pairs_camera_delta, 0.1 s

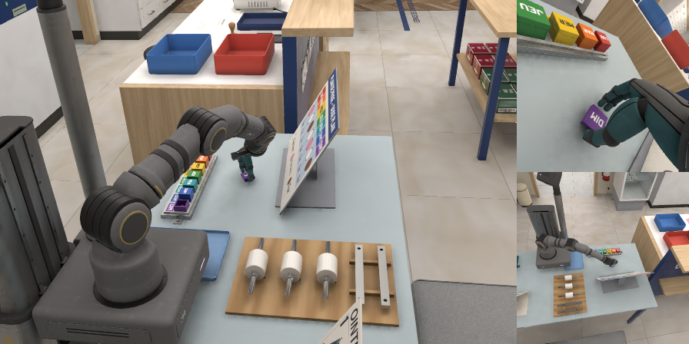R -33 5 1598, 4 86 51, -35 -47 81, 43, tips 13 13 104, 18 67 105, 4 69 105. Base. Camera 1682, -5 -86 -51

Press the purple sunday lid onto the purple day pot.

position x=+0 y=+3 z=+2 rotation rx=+0.1 ry=+0.1 rz=-0.1 grip=+5 thumb thumb_x=+0 thumb_y=-4 thumb_z=+0 index index_x=+0 index_y=+2 index_z=+0 middle middle_x=+0 middle_y=+0 middle_z=+0 | base forward=+0 left=+0 turn_left=+0.0
